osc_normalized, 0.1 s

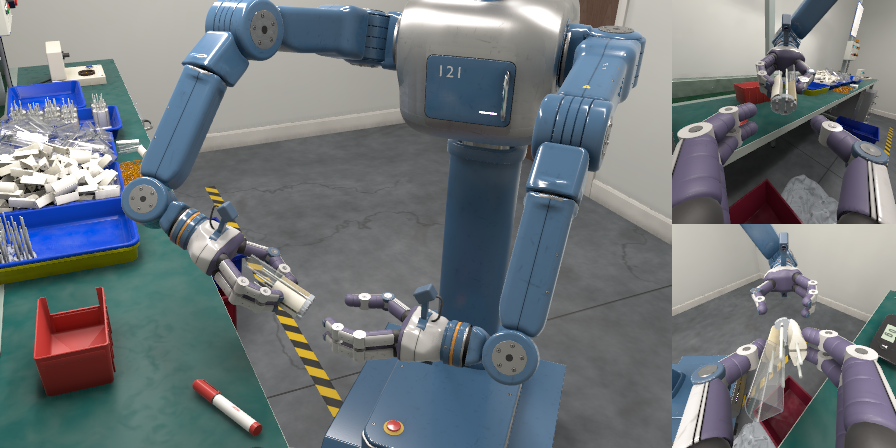R 620 -161 131, 0 91 -42, 100 0 0, 35, tips 0 -26 145, 12 27 147, -12 26 146. L 622 -57 112, 0 -100 0, -100 0 0, 60, tips 0 39 146, 12 -38 146, -12 -38 146. Camera 1336 231 668, -81 -34 -47, -39 92 0

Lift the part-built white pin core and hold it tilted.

[0.003, -0.001, 0.000, 0.000, 0.000, 0.000, 0.67, 0.000, 0.000, 0.000, 0.000, 0.000, 0.000, 0.000, 0.000, 0.000, 0.000, 0.000, 0.000, 0.000, 0.000, 0.000, 0.05, 0.000, 0.000, 0.000, 0.000, 0.000, 0.000, 0.000, 0.000, 0.000]
